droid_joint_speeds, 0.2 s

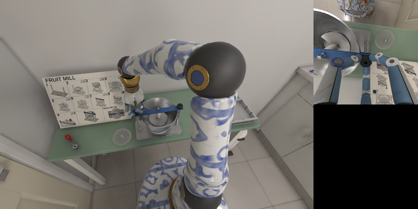R joints 9 18 37 108 -12 59 -33, 438 158 1008, -1 1 -100, 41 91 0, 23, tips 0 -19 146, 17 8 146, -17 11 145. Torso joints 528. Base. Head -11 50. Camera 16 136 1548, 63 -12 -77, -19 -98 0

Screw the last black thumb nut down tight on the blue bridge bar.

[-0.33, -0.06, -0.39, 0.00, 0.14, -0.01, 1.88, 0.94, 0.000, 0.000, 0.000, 0.000, 0.000, 0.000, 0.000, 0.000, 0.000, 0.000, 0.000, 0.000, 0.00, 0.00, 0.00]
